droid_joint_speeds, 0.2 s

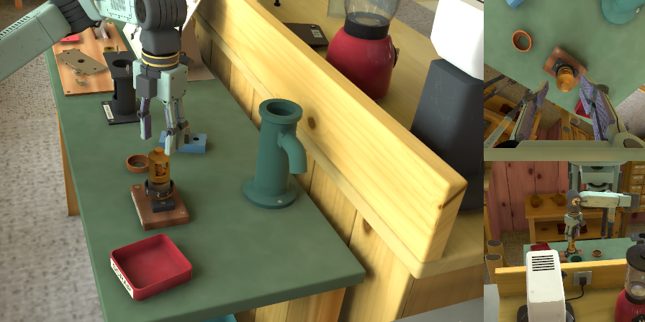R joints -33 112 70 101 64 104 -115, 641 -173 165, 0 0 -100, 65 -76 0, 56. Torso joints 545. Camera 495 -1085 718, 27 79 -54, 96 -27 8

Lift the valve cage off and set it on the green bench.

[0.03, -0.10, 0.03, 0.11, 0.07, -0.06, 0.26, 0.53, 0.001]
